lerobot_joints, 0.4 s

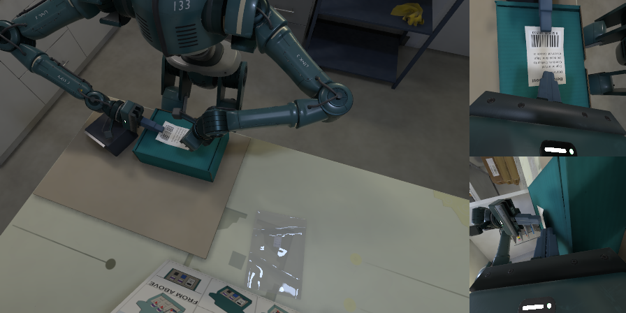R joints 69 53 -110 123 -12 10 -25, 308 -4 107, 2 95 -32, 1 -32 -95, 0. L joints 61 58 -78 127 -85 62 -45, 312 99 108, -15 -56 -82, -96 26 0, 0. Torso joints 348. Base. Camera 687 375 810, -44 -14 -89, -29 96 -1
{"right_j1.pos": 69.2, "right_j2.pos": 53.4, "right_j3.pos": -110.2, "right_j4.pos": 123.2, "right_j5.pos": -12.4, "right_j6.pos": 10.3, "right_j7.pos": -24.7, "right_grip.pos": 0, "left_j1.pos": 61.1, "left_j2.pos": 58.4, "left_j3.pos": -77.5, "left_j4.pos": 126.7, "left_j5.pos": -85.3, "left_j6.pos": 62.0, "left_j7.pos": -44.8, "left_grip.pos": 0, "t1.pos": 348.0, "forward.pos": 0.0, "left.pos": 0.0, "turn_left.pos": 0.0}

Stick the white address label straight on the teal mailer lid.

{"right_j1.pos": 70.2, "right_j2.pos": 53.9, "right_j3.pos": -110.6, "right_j4.pos": 123.8, "right_j5.pos": -12.4, "right_j6.pos": 10.4, "right_j7.pos": -24.2, "right_grip.pos": 14, "left_j1.pos": 60.9, "left_j2.pos": 58.1, "left_j3.pos": -77.8, "left_j4.pos": 126.5, "left_j5.pos": -85.8, "left_j6.pos": 62.1, "left_j7.pos": -44.6, "left_grip.pos": 0, "t1.pos": 347.5, "forward.pos": 0.1, "left.pos": 0.0, "turn_left.pos": 0.0}
